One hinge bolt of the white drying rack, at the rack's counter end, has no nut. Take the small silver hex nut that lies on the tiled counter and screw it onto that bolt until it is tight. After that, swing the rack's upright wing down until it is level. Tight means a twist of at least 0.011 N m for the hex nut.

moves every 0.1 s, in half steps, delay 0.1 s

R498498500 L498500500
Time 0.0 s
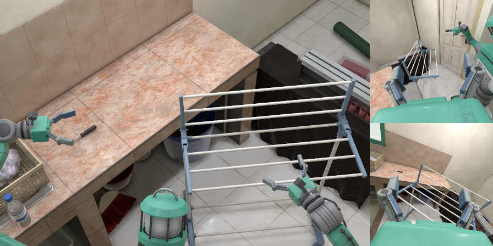C552 R565821457450507586585487550116e633872360 L398801486599507512512489401116e317834409

R496498497 B503497500
B509490502
L500498498 B516481504
B525471505
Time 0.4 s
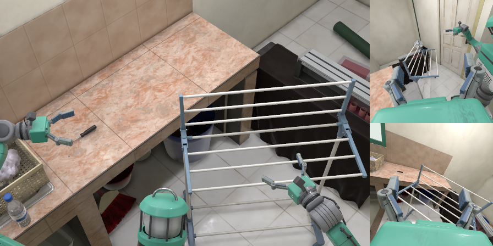C552 R564820458449507586585487551116e633872362 L397801486599507513513489402116e317834409

B532461506
B537456510
B540455514
B547454520
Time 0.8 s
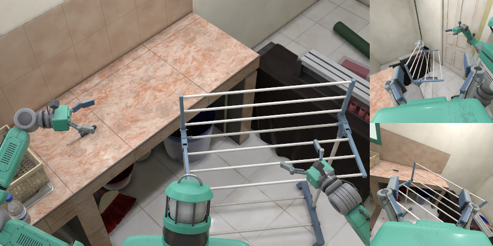C552 R583821478447508584584488554116e655871382 L415802502599507515516487402116e338834419

B548455517
B545455517
B541453515
B536453514
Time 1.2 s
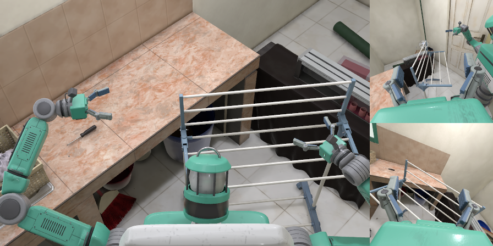C552 R596821495444507583582487556116e670874401 L428801512598507519519489403116e351834428

B531458512
B528466509
B522475506
B515484504
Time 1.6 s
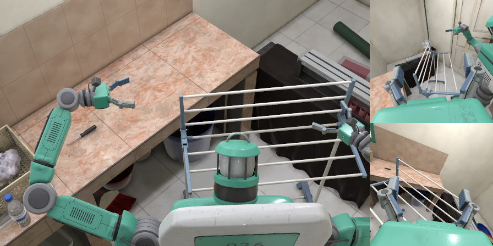C552 R612822513441507580579488559116e688872423 L443801525597508522523488403116e368834437

B506492502
hold
hold
hold
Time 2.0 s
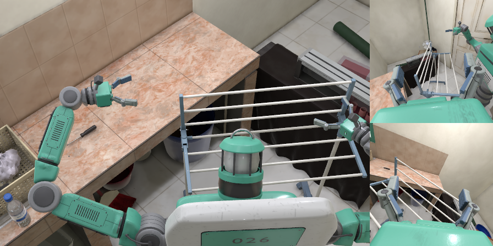C552 R613821515440507580579487560116e692871428 L444801526597507523523489403116e372835439

hold
hold
hold
hold
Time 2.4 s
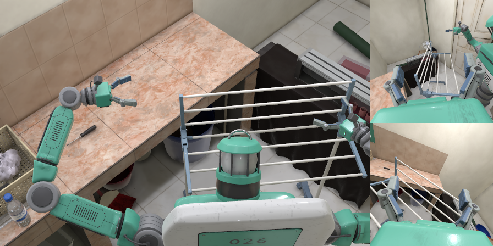C552 R613821515441507580579487560116e692872427 L444801526597507523523489403116e372834440

hold
hold
hold
L499500506500498498500
L496506522499492496500
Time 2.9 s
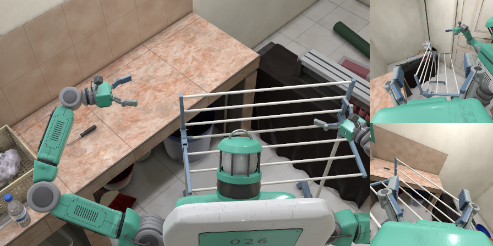C552 R613821515441507580579487560116e692872428 L444801526597507523524489403116e373834440

L490516543495486493500
L482528562492478488500
L472540580491470486500
L461556594489464484500
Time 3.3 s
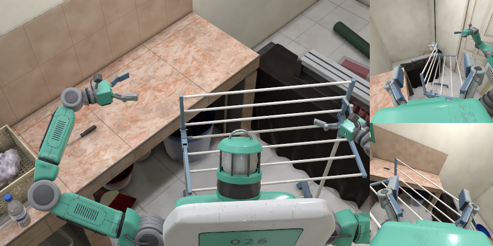C552 R613821515441507580579487560116e692872428 L441807539593501537537482409116e372836441

L450572606489456486500
L437592614486450487500
L423612613484444489500
L407636610482438490500
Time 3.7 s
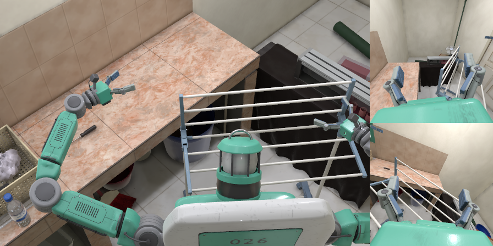C552 R613821515441507580579487560116e692872428 L430823560578498562559470425116e372839444

L395654598478436496500
L382672581475434501500
L372684558475432505500
L368690531473432511500
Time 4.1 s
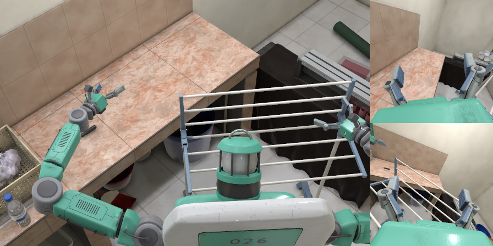C552 R613821515441507580579487560116e692872428 L408857579544509590584460463116e371845447

L367690504471434515500
L369682480470436519500
L376672459471440521500
L387654441471446523500
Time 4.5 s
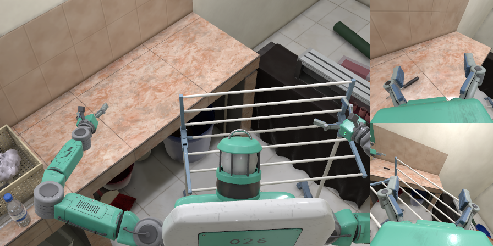C552 R613821515441507580579487560116e692872428 L381896580498530595594467512116e370854448

L397636431473454523500
L412610428475460524500
L428590431478466520500
L445568438480472517500
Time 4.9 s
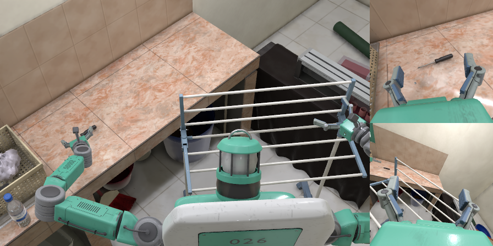C552 R613821515441507580579487560116e692872428 L360923566463543582588488545116e369859447

L459548451485480513500
L476526467490488508500
L489512482495494505500
hold
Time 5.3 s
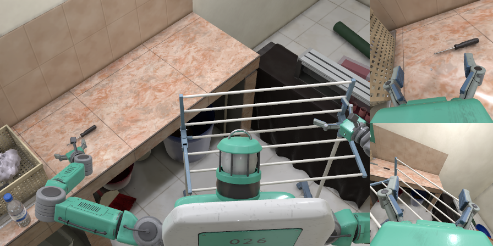C552 R613821515441507580579487560116e692872428 L352933557450547573582500557116e369860447

hold
hold
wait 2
L502492498
L502490498
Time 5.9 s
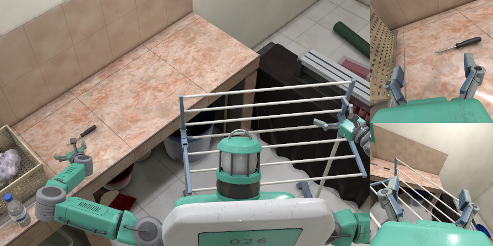C552 R613821515441507580579487560116e692872428 L352933557450547572582500557116e369860448

hold
hold
L500502498500502500460
L498506500500504500460
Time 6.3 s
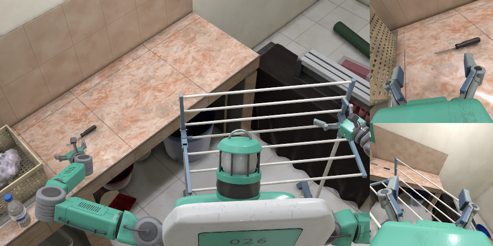C552 R613821515441507580579487560116e692872428 L352932557450547573582500557116e369860447

L494514501500506500460
L491522504500508500500
L491528506500512500460
L491530504500514500460
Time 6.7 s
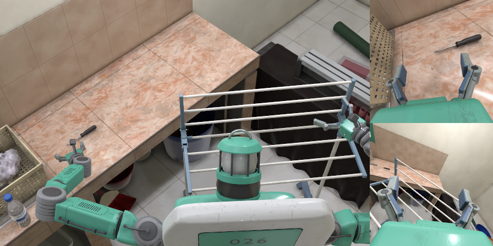C552 R613821515441507580579487560116e692872428 L351936558453547574584500554097e370861448

L489532504502514500460
L489532504502512498460
L489530504500512498480
L491524504500512500500
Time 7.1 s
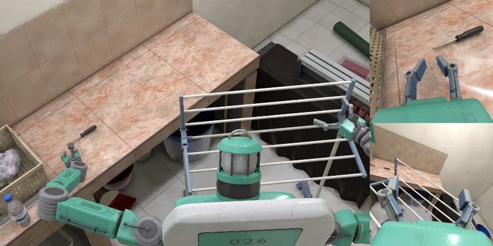C552 R613821515441507580579487560116e692872428 L349943559460547579589500545021e370865450

L493516503500508500500
L496510499500506500500
hold
L500498498
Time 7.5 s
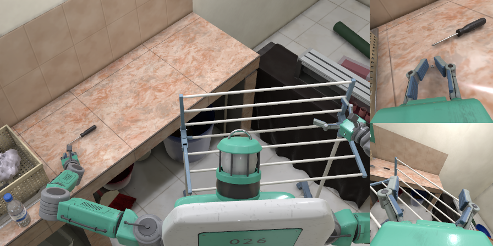C552 R613821515441507580579487560116e692872428 L347948560466547581592500539016e370868451

hold
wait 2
L502498500
L502500502
L500500502
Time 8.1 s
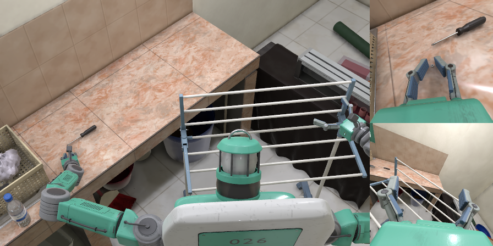C552 R613821515441507580579487560116e692872428 L347949560466547581592500539016e371868451

L498500502
L500500500
L500500500
L500500500
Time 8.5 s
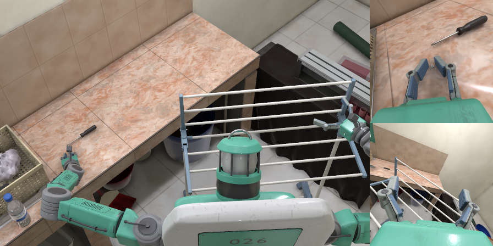C552 R613821515441507580579487560116e692872428 L347950561466547581592500539016e371869452

L500502500
L500504500500500502500
L500498498500500500500
hold
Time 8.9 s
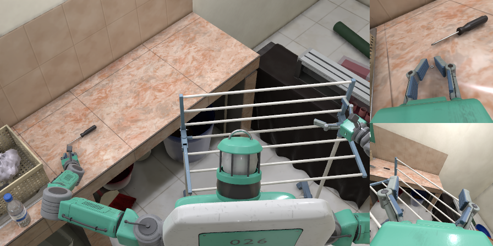C552 R613821515441507580579487560116e692872428 L347950561465547581592500539016e371869453

hold
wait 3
L501498496
L501496496
L501496496498500502500
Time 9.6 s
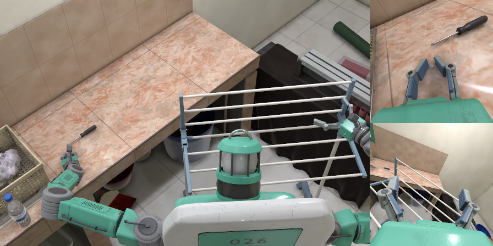C552 R613821515441507580579487560116e692872428 L347950561466547581592500539016e371869452

L501496496
L501498496500500500500
L500500498
L500500498
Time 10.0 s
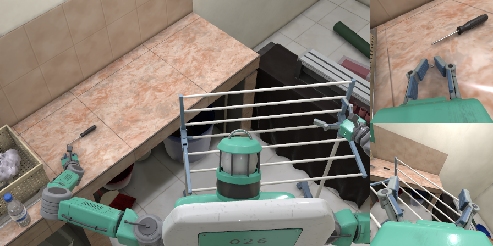C552 R613821515441507580579487560116e692872428 L347950560465547581592501539016e371868452

hold
hold
L500500498500500500490
hold
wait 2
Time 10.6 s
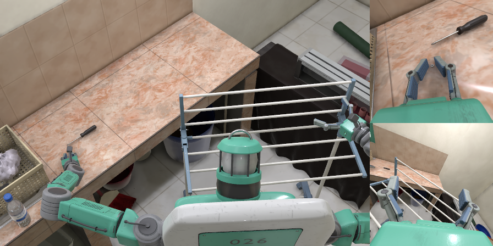C552 R613821515441507580579487560116e692872428 L347950560466547581592500539016e371869452

hold
hold
L498498498
L498494498
L500486498
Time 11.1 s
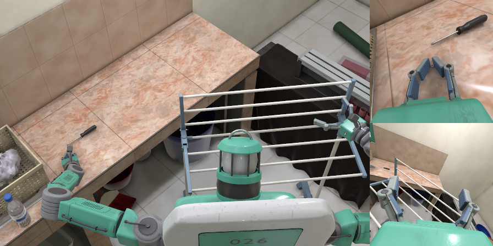C552 R613821515441507580579487560116e692872428 L347950560466547581592500539008e371869452

L500476498
L500464498
L500458498
L502456500
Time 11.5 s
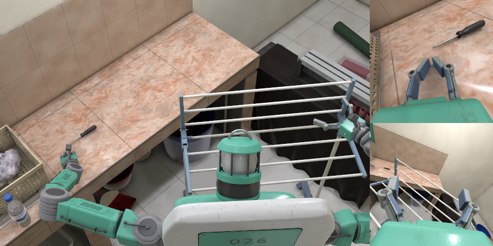C552 R613821515441507580579487560116e692872428 L346945560465547581592500539008e370867450

L502462500
L502472498
hold
hold
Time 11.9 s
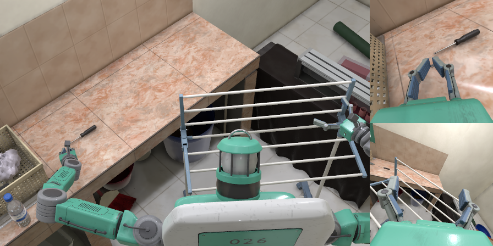C552 R613821515441507580579487560116e692872428 L347939560466547581592500539008e369863447

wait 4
L500494498
hold
hold
L500496498
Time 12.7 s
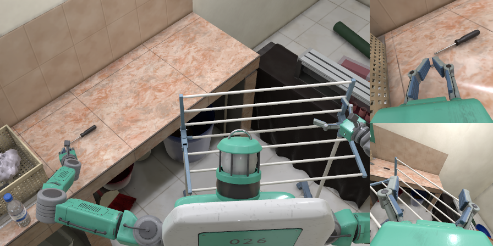C552 R613821515441507580579487560116e692872428 L346939560466547581592500539008e369863447

hold
R500498498498500502500
R496506501486500511500 L509490498498502502500
R489514506473502521500 L519482496493506503500
R484520509464504530500 L538470493489512506500
R482522511459504533500 L555460490484516509500
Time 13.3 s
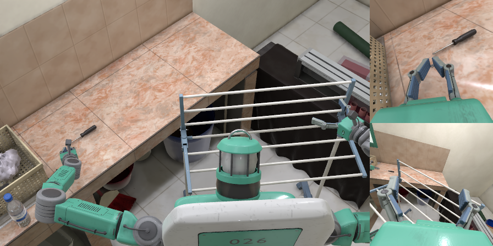C552 R611823517440511579580503560116e692870428 L349937560467549581593503536008e369862447

R482524511456506536500 L570448487479520512500
R482524511452508537500 L580442487475522513500e515414509
R479528512447510541500 L584438486473524513500e528392524
R479528514445512540500 L581438483473524513500e540380532
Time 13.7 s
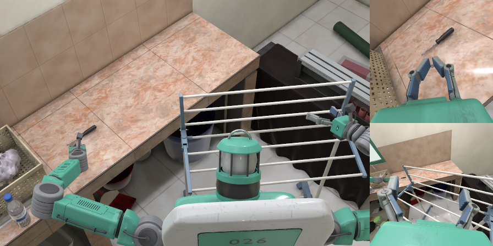C552 R606829519440522577577543548116e692865431 L364927558474559577597515521008e370850445

R486520507464510528500 L552458486482516511500e527426518
R496506501486504511500 L522480494e502490498
Le485534485
R498494498500500500500 Le482544480
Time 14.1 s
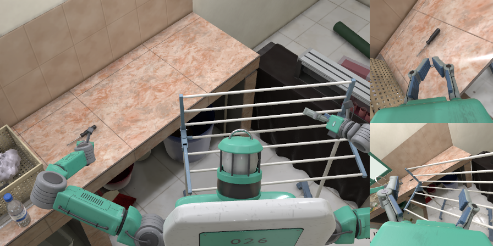C552 R604833521439528574570564532116e692861434 L373920556478565572597523510008e374836447

Le482550480
Le482546476
R501498496 Le485546481
R496506499488504508460 L515488495495506503500e492526488
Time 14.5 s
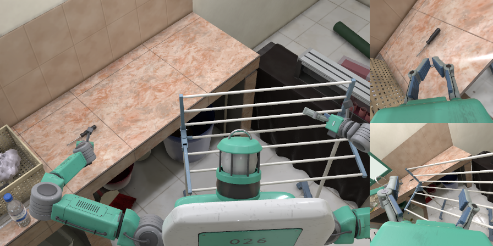C552 R604832521440528574570564532116e692861434 L373920556478565572597522510008e370846442

R484518507464512526460 L547470489486516507500e504486503
R475530513443520542460 L576454486477522512500e515448517
R473536515431526548460 L587456484473524515500
R473538515430530547460 L585466484473526515500
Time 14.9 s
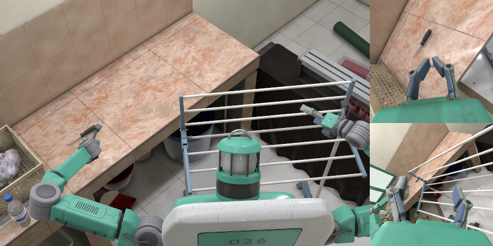C552 R600837523440537571556583504081e691857437 L383914554482572567596529496008e370845442

R473536515428534547460 L581474483473526515500
R471538513428538547460 L580478485473526513500
R469538512426544546460 L580478485471526513500
R469538512426548545465 L581480483471526513500
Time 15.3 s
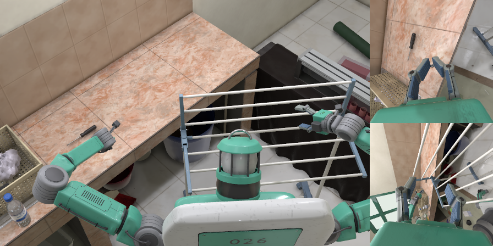C552 R594846527442552562520583449053e689848444 L400910551485582555589535472008e377831449

R469538512424550542500 L579480483473526515500
R471538511425554540500 L578480485473526515500
R471536511426558536500 L578478485473526513500
R471536511426562532500e468456547 L578480485473524513500
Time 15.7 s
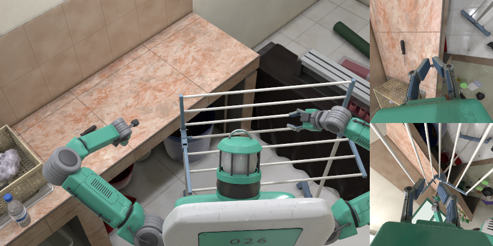C552 R587854530445567551473543414030e684838452 L417906548484590540578536448008e387819459

R470534508429564531500 L578480485473524513500
R469532510431568529500 L578480485473526513500
R472532509432570523500 L576480484473526513500
R472532507433572519500 L577480483473526513500
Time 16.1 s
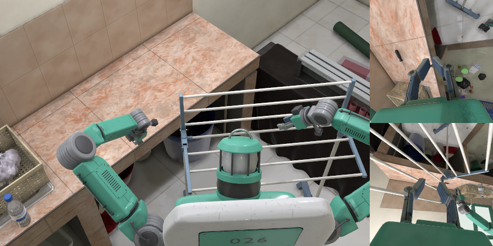C552 R581862533450578537430489429030e677829461 L434902545481595525563531429008e399812468

R472530509435572518500 L576480484473526513500
R474528509440572515500e451464543 L576480484473526513500
R474526507443572509500e449466541 L576480484475524513500
R474526507444574505500e446464538 L580482485475524513500
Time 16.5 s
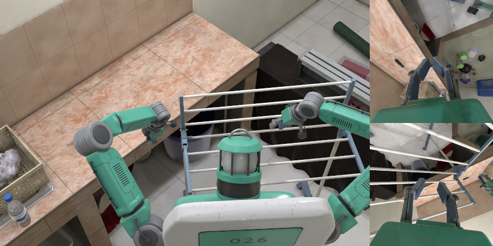C552 R575869535457587523410459486030e667819470 L450899542474596510545521413008e413808478

R476524508448572504500 L583486492475524513500
R476522506451570501500 L586490499475522511500
R478520506456568497500 L591496504477520512500
R478518506458568496500e443476532 L596500509480518510500
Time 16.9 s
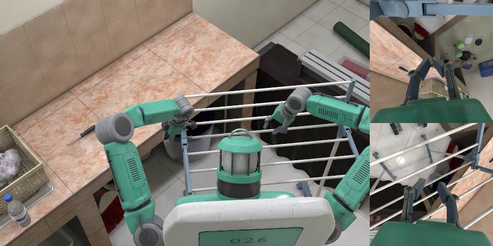C552 R570875537464593509419464547030e655812477 L468896541466594498528508404008e429808487

R480516506462564495500e445482530 L599504513482518509500
R481516504465560493500e444484528 L599508515484518509500
R483516505467558491500e444484526 L593514514484516509500
R483512505471554490500e446488524 L579526512486514507500
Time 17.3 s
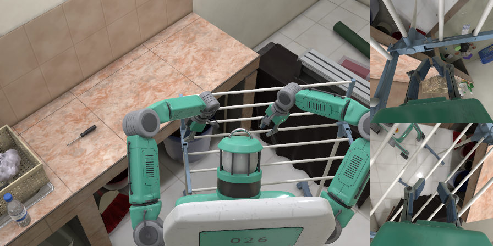C552 R566879539470595498449486585030e644806482 L489898544458590490515496401008e450814497

R483510505476548489500e451490523 L559542512491510504500
R483510503478544489500e453494519 L537558507493508503500
R485508501482540490500e458496518 L515562505
R490506500485530491500 L504558503
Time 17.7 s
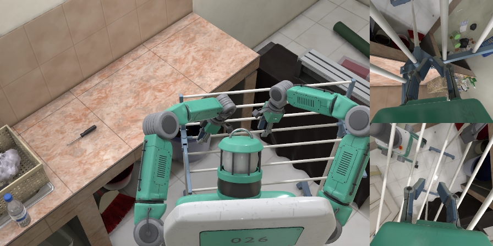C552 R564882540475596490482505598030e633803486 L501908547454588486509489401008e466825503

L498540502
L498522498
L498506498
R498496498
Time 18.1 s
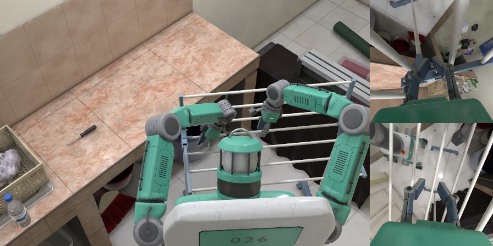C552 R563883540477596488491511599030e629803487 L501916547454588487509489401008e467831505

hold
hold
R498496498500502500500
hold
hold
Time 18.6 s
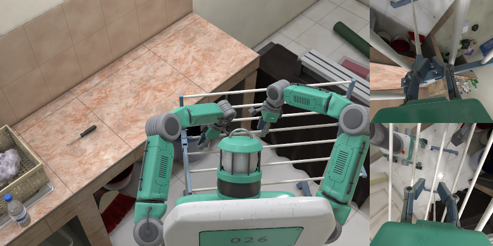C552 R563883540477596488492511599030e629803487 L501916548454588487509489401008e467831505

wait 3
R497496495 L496498497
R497494495 L495500497
hold
hold
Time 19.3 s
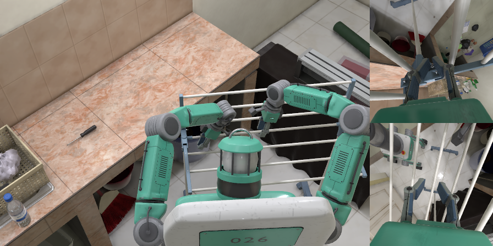C552 R563882540476596488492511599030e629802487 L501917547454588487509490401008e467831505

hold
L495496497
L489494496
L483490493
L479490492
L477492493500498500500
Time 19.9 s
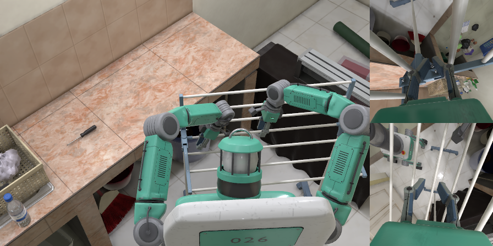C552 R563882540476596488492511599030e629802487 L499916547454588487509490401008e465830505

L479496494
L483498495
L487500495
hold
